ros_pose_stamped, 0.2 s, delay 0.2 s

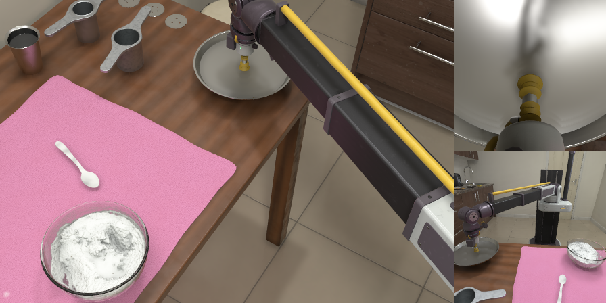R 845 -464 44, 0 0 -100, 0 100 0, 0. Camera 339 448 1050, 32 -53 -78, -85 -53 2
pose: {position: {x: 0.8449, y: -0.4642, z: 0.0441}, orientation: {x: 0.000, y: 1.000, z: 0.000, w: 0.000}}
gripper: {position: 0.0000}

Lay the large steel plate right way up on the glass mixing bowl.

pose: {position: {x: 0.8436, y: -0.4483, z: 0.0921}, orientation: {x: 0.000, y: 1.000, z: 0.000, w: 0.000}}
